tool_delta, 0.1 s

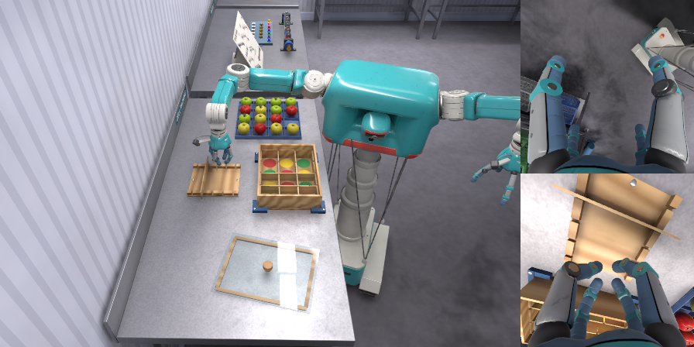R -154 952 1138, 1 100 -1, 43 0 90, 22, tips 0 -18 123, 18 0 123, 0 18 123, -18 0 124. L 700 772 806, 0 100 0, -94 0 34, 126, tips 0 73 123, 73 0 123, 0 -73 123, -73 0 123. Base. Camera 1067, 0 67 74, 100 0 0

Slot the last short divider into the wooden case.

R527487500501501517499t500500500i500500500m500500500r500500500 L500500500 B500500500
